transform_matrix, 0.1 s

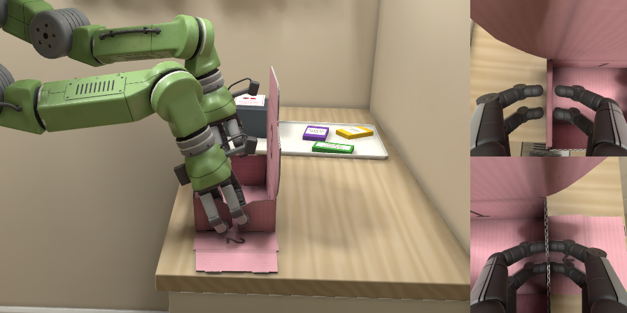R 587 -169 15, 42 4 -91, 8 -100 0, 0, tips 18 -8 131, 18 6 131, -18 7 130, -18 -7 130. L 573 43 59, 37 2 -93, 7 -100 0, 15, tips 18 15 127, 18 -15 126, -18 -15 126, -18 15 126. Base. Camera 643 -1129 481, -6 94 -34, 100 7 3
right matrix: 0.905 0.082 0.418 0.587 0.072 -0.997 0.038 -0.169 0.420 -0.004 -0.908 0.015; gripper: 0.000; thumb: 0.018 -0.008 0.131; index: 0.018 0.006 0.131; middle: -0.018 0.007 0.130; ring: -0.018 -0.007 0.130
left matrix: 0.927 0.074 0.368 0.573 0.071 -0.997 0.023 0.043 0.368 0.004 -0.930 0.059; gripper: 0.015; thumb: 0.018 0.015 0.127; index: 0.018 -0.015 0.126; middle: -0.018 -0.015 0.126; ring: -0.018 0.015 0.126
base: 0.000 0.000 0.000

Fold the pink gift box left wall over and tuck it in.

right matrix: 0.906 0.085 0.415 0.586 0.075 -0.996 0.039 -0.170 0.417 -0.005 -0.909 0.009; thumb: 0.018 0.006 0.122; index: 0.018 -0.016 0.116; middle: -0.018 -0.021 0.104; ring: -0.018 0.021 0.102
left matrix: 0.935 0.075 0.348 0.574 0.071 -0.997 0.024 0.058 0.348 0.003 -0.937 0.074; gripper: 0.024; thumb: 0.018 0.020 0.130; index: 0.018 -0.020 0.129; middle: -0.018 -0.020 0.130; ring: -0.018 0.019 0.130
